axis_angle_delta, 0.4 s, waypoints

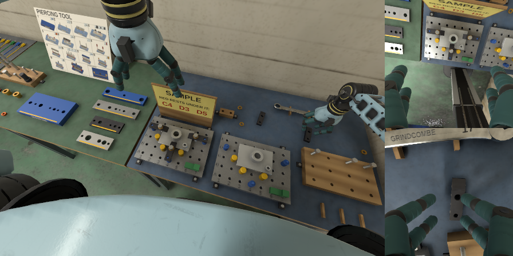R 532 -461 51, 0 0 -100, -27 -96 0, 34, tips 19 -25 131, 19 25 131, -19 25 131, -19 -25 131. L 362 142 396, 0 0 -100, 0 -100 0, 112, tips 19 66 131, 19 -66 131, -19 -66 131, -19 66 131. Base. Camera 119 9 654, 48 7 -87, 15 -99 0

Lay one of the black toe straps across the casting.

right position: -0.5 -1.5 -1.5; rotation: 0.03 0.03 -1.00 3.3; gripper: 3.4; thumb: 0.0 -0.1 0.0; index: 0.0 0.0 0.0; middle: 0.0 0.0 0.0; ring: 0.0 0.0 -0.1
left position: 0.0 0.0 0.0
base: 0.0 0.0 0.0
